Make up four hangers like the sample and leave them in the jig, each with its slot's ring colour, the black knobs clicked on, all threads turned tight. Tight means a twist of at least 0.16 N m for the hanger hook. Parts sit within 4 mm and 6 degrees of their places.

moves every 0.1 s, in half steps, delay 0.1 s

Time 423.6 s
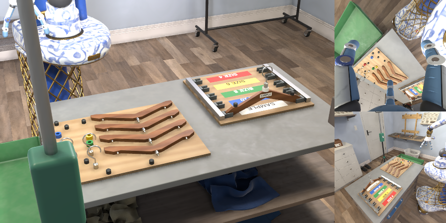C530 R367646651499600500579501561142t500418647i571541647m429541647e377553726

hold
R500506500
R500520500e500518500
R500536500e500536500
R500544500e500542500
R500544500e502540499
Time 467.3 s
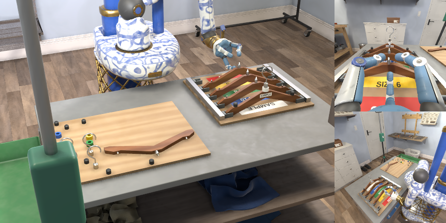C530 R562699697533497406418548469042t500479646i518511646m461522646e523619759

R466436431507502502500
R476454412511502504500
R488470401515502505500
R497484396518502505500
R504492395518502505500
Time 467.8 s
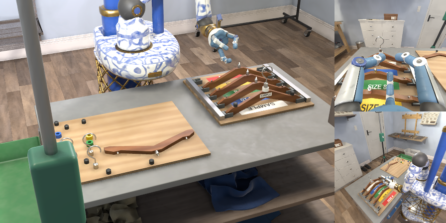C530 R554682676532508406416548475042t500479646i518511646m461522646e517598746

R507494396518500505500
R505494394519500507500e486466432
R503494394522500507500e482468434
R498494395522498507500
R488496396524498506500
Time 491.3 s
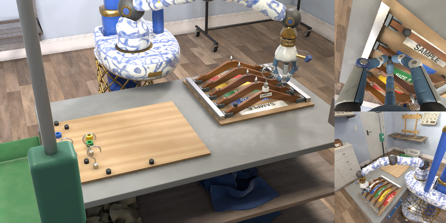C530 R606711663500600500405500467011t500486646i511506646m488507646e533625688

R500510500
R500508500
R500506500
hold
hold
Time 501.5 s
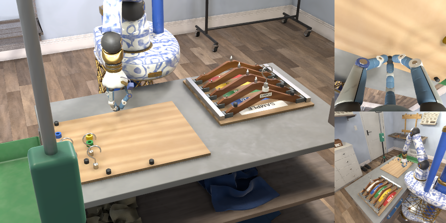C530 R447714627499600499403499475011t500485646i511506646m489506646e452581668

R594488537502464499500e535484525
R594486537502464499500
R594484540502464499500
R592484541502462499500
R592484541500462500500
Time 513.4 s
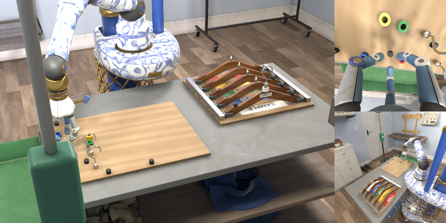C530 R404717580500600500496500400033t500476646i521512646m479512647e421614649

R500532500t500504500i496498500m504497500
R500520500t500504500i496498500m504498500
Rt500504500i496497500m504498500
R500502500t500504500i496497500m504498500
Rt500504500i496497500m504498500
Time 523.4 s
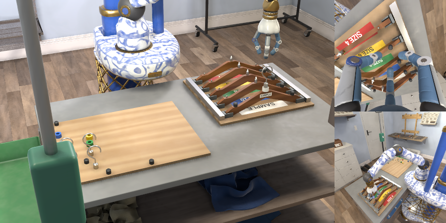C530 R595696698498600495576498435044t500470646i526515646m474515647e522602691

hold
hold
B500499500
B500491500
B499477500
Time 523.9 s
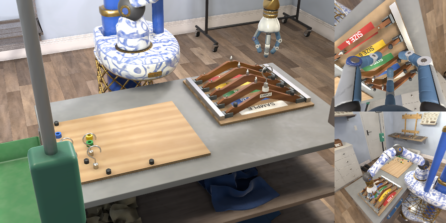C530 R595695698498600495576499435044t500470646i526515646m474515647e522602691

B499464499
B499456499
B499455499
B499460499
B499471500
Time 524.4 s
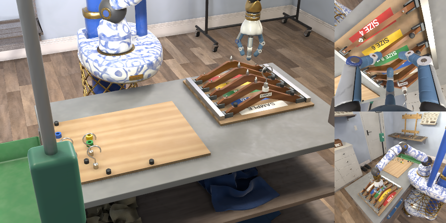C530 R574695690498600495576499435044t500470646i526515646m474515647e503602685

B499486500
hold
hold
hold
hold
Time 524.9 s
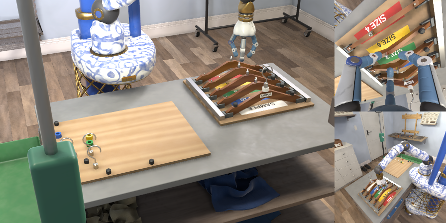C530 R569695689498600495576499435044t500470646i526515646m474515647e496602683

hold
R472502480500508500500t500501500i499500500m502499499
R443504459500516500500i497499500m504498499
R426502446502520499500t500505499i493496498m508496498
R419504441500522500500t500501500i499499500m501500500
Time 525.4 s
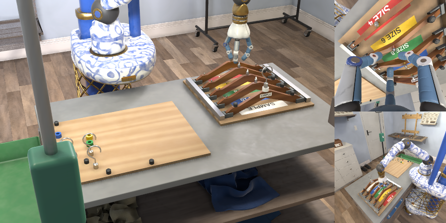C530 R561696683498600496570498429040t500471646i524514646m476514646e491598681

R413504441500524500500m498501501
R412504442501524502500
R410506443501524502500
R409506444500524500500
R407504449500524500500
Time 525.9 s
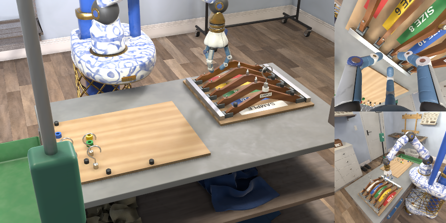C530 R536697667498600497552498415039t500472646i524514646m476514647e475586676

R407504451501524502500e444474491
R407506451501524502500
R405506453500524500500
R404504457500524500500
R402504461501526502500
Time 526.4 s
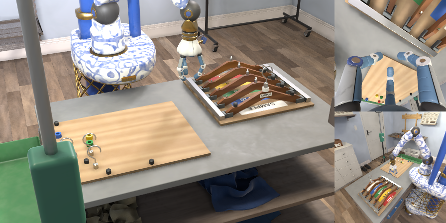C530 R510699654498600498531498405039t500472646i524514646m476514647e459578675

R402506464501524502500
R400506465500524500500
R400504465500524500500
R399504467500524503500
R399506469500524503500
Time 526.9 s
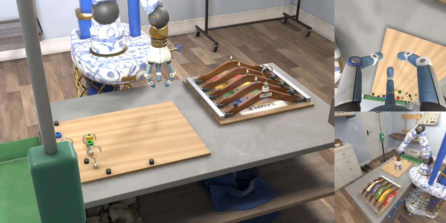C530 R482700643499600499508499400039t500472646i524514646m476514647e446573677

R400504471500524500500
R400504468500524500500
R399504469500524500500
R399506469500524500500
R399506469498524501500
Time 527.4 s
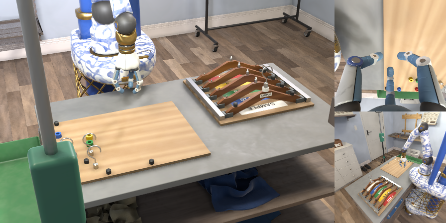C530 R453702635499600500484500401039t500472646i524514646m476514647e436572677

R399504469498524501500e460504487
R400504471500524500500e457508484
R399506469500524500500e461510483
R400506471500522503500e461512483
R400504471500522503500e461514483
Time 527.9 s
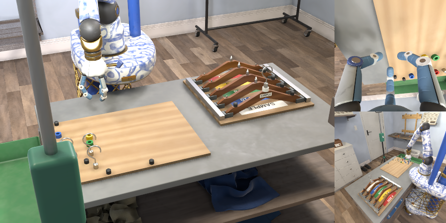C530 R425703627500600500462500408039t500472646i524514646m476514647e425573673

R399504469500524500500
R399506469500524500500
R400506471498524501500
R414508475498522501500
R428512478498520501500
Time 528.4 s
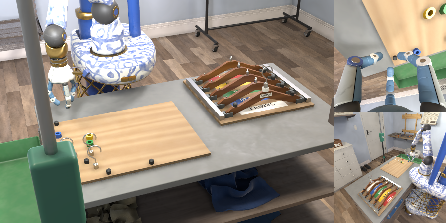C530 R396705619500600501442501419039t500472646i524514646m476514647e413578668

R454524487498516501500
R479532494498512501500
R493522498
R499508498500502500500
hold
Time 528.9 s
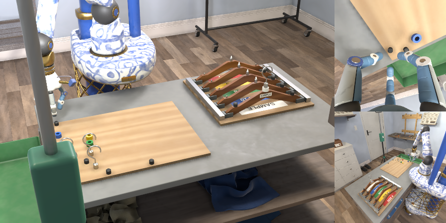C530 R388711616500600500433500426039t500472646i524514646m476514647e407584662

hold
hold
R503520500t500504501i496498501m505497500
R506542498
R506548498t500505500i496498500m505497500
R504542499t500506500i494497500m505497500
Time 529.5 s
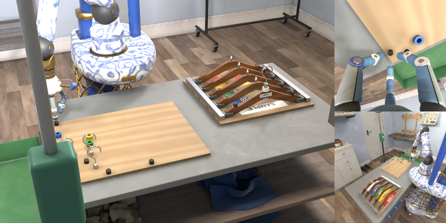C530 R388716616500600500433500426033t500475647i522512647m479512647e406586659

R502530499t500506500i495497500m505497500
R500520500t500505500i495497500m505497500
Rt500506500i495497500m505497500
Rt500506500i495497500m505497500
R500500500t500506500i495497500m505497500
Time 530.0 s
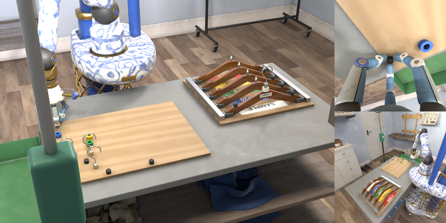C530 R389723616500600500433500426017t500483647i515509647m486508647e404591655

Rt500501499i498499499m502499499
Rt500504497i494496496m506497496
Rt500507496i490494494m510494494
R501496502t500510496i488493493m512493493
R511478504500498500500t500509496
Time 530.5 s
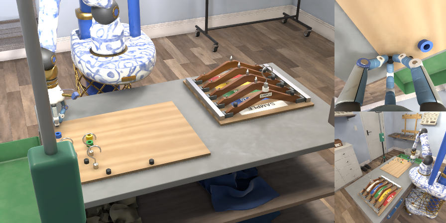C530 R389723616500600500433500426012t500486646i512507647m488507647e404591655

R527462506500494500500
R553470512500490500500
R577484518500486500500
R594492522500484500500
R603494527500482500500
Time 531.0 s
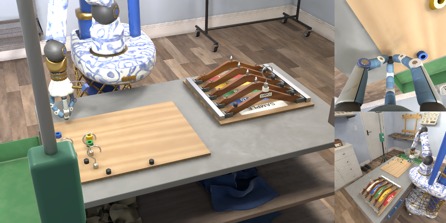C530 R400717619500600500439500421011t500487646i512507647m488506646e412584659

R606494527500480500500
R605492525500480500500
R604490528502480499500
R604488528502480499500
R603486529502480499500
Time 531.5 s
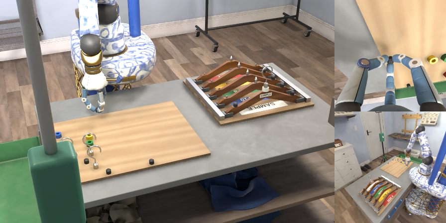C530 R429715626500600499454499411011t500487646i512507647m488506646e428579662

R601484533502480499500
R600480538502480499500
R599478540500480500500e535486528
R597476540500480500500e531488529
R595474542502480499500
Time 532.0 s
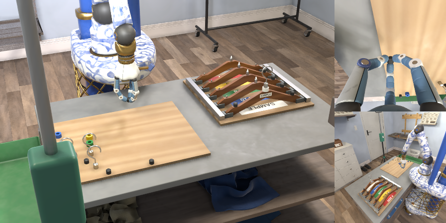C530 R458710635499600500473499404011t500487646i512507647m488506646e441575670

R595470544502480499500
R593468546500480497500
R592468547500480497500
R590468548502478499500
R590466548502478499500
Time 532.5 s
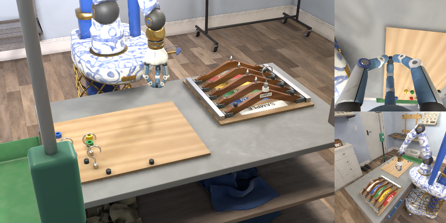C530 R484702648500600499492499400011t500487646i512507647m488506646e449573680

R590466548502480499500
R590466548502480499500
R592468550502478499500
R592470550502478499500
R592474550500480500500
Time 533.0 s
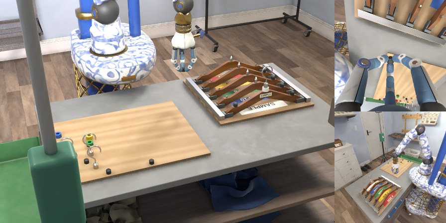C530 R510692662500600500513500401011t500487646i512507647m488506646e456573685

R592480553500478500500
R593486554502478499500
R591494556502478499500
R590500557502478499500
R591508558500478497500
